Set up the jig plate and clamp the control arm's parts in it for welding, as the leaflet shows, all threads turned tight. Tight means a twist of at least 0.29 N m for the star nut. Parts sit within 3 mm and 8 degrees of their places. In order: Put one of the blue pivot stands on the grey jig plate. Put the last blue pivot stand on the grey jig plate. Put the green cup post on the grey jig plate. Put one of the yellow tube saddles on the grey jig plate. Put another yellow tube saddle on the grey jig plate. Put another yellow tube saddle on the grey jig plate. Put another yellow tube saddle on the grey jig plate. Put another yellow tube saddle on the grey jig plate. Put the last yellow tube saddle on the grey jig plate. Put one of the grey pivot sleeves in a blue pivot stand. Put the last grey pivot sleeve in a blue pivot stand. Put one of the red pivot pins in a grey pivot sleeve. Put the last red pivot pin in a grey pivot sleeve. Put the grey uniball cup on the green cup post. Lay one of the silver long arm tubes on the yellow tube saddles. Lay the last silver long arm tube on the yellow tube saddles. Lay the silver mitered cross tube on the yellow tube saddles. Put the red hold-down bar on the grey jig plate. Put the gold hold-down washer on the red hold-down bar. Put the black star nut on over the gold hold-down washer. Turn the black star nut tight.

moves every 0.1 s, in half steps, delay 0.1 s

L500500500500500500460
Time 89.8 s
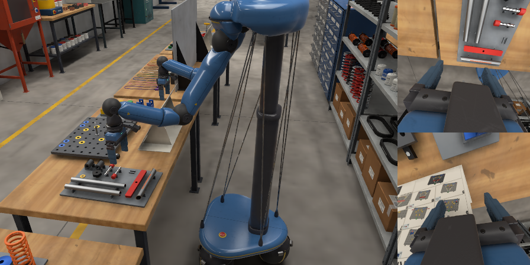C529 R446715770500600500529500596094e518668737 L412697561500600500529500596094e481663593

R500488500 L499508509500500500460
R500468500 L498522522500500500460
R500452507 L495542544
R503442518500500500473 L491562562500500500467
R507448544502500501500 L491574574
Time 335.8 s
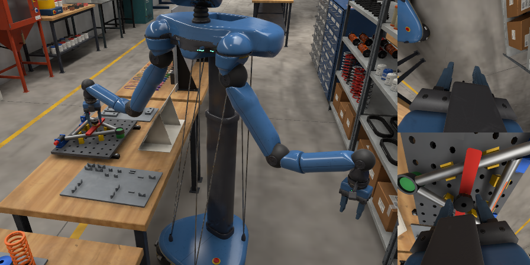C529 R345727706500600500404500472056e413689670 L635717486501600499571499430047e576684535

R500500500500440500500
R500498500500480500500
hold
R499500502500500500478
hold
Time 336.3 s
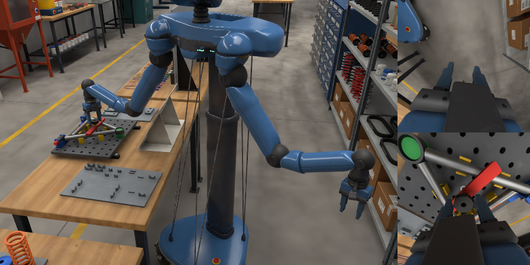C529 R345727706500600500427500431056e413689670 L635717486501600499571499430047e576684535

hold
hold
hold
hold
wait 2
R501500498500546500500
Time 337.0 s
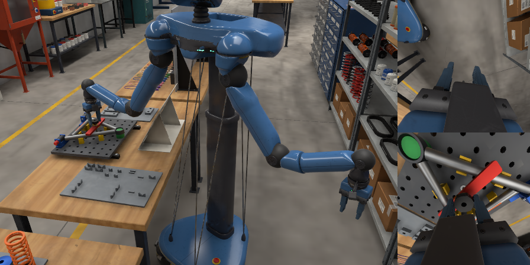C529 R345727706500600500427500431047e413689670 L635717486501600499571499430047e576684535

R501500498500592500500
R501500498500606500500
R501498498500608500500
R499498497500608500500
R499498497500608500500
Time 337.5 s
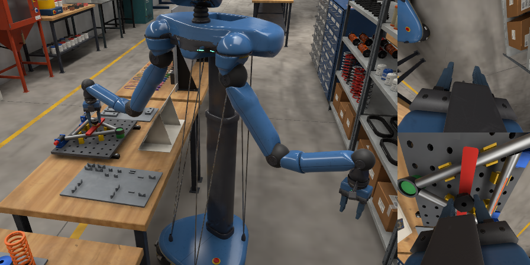C529 R345727706500600500400500500047e413689670 L635717486501600499571499430047e576684535

R498498499500608500500
R498498499500606500500
R498498499502606501500
R498498499500608500500
R498498499500608500500
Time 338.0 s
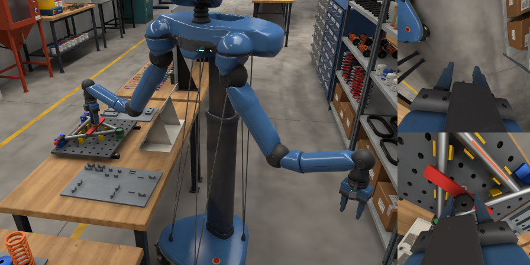C529 R345727706500600500448500585047e413689670 L635717486501600499571499430047e576684535

R498498499502608501500
R498498499500608500500
R498498499500608500500
R498498499502608501500
R498498499500608500500
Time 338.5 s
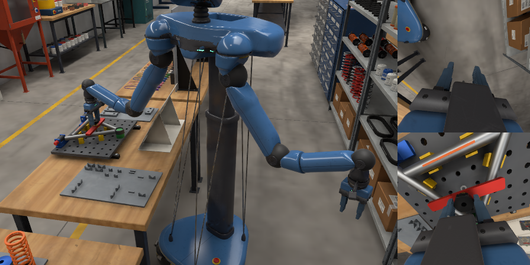C529 R345727706500600500546500589047e413689670 L635717486501600499571499430047e576684535

R497498501500608500500
R497498501500608500500
R497498501500608500500
R500498500500608500500
R500498500500608500500
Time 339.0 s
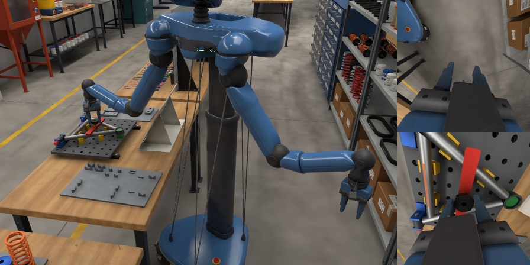C529 R345728706500600500600500506047e413689670 L635717486501600499571499430047e576684535

R500498500500608500500
R500498500500608500500
R500496500500608500500
R500496500500608500500
R500496500500608500500
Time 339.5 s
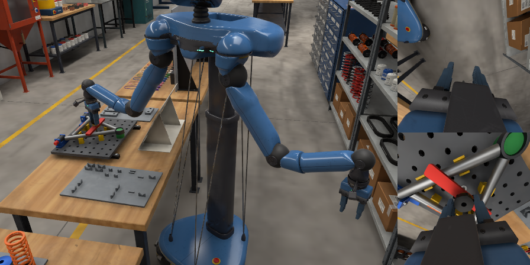C529 R345728706500600500556500417047e413689670 L635717486501600499571499430047e576684535

R500496500500608500500
R500496500500600500510
R500496500500562500508
R501496498500522500500
hold
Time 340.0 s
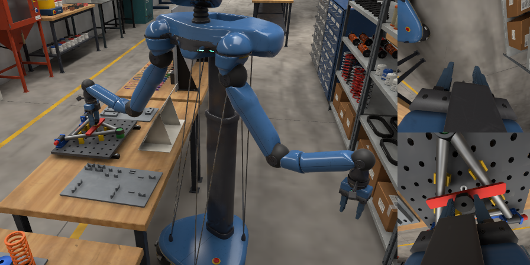C529 R345728706500600500472500404047e413689670 L635717486501600499571499430047e576684535

hold
hold
R500502500500496500500
R499502502500484500500
R500502500500466500500
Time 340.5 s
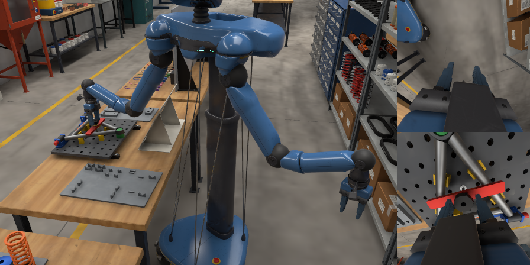C529 R345727706500600500472500404055e413689670 L635717486501600499571499430047e576684535

R502502501500436500500
R502502501500408500500
R500500500500398500500
R500498500500396500500
R500498500500394500500
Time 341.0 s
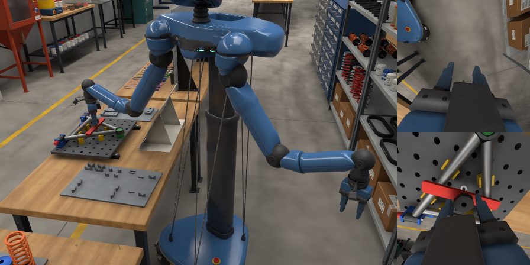C529 R345728706500600500537500407055e413689670 L635717486501600499571499430047e576684535

R500500500500394500500
R500500500500394500500
R500500500500396500500
R500500500501396498500
R500500500501396498500
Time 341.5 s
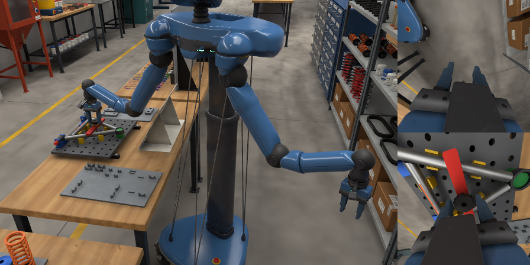C529 R345728706500600500598500481055e414689670 L635717486501600499571499430047e576684535

R500498500500394500500
R500498500500394500500
R500500500500396500500
R500500500500396500500
R500500500500394500500
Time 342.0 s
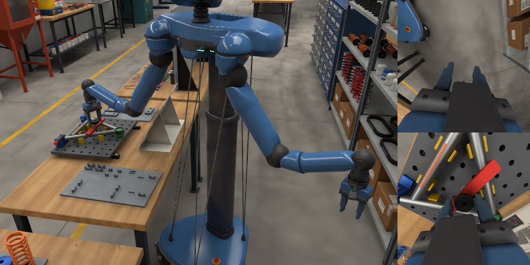C529 R345728706500600500569500573055e413689670 L635717486501600499571499430047e576684535

R500500500500394500500
R500500500500394500500
R500500500501396498500
R500500500501396498500
R500498500500394500500
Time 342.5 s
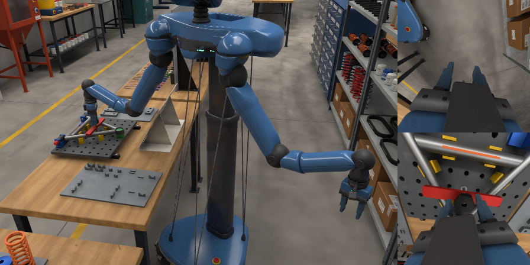C529 R345728706500600500476500597055e413689670 L635717486501600499571499430047e576684535

R500498500500396500500
R502500501500396500500
R500500500500394500500
R500500500500394500500
R500500500500396500500
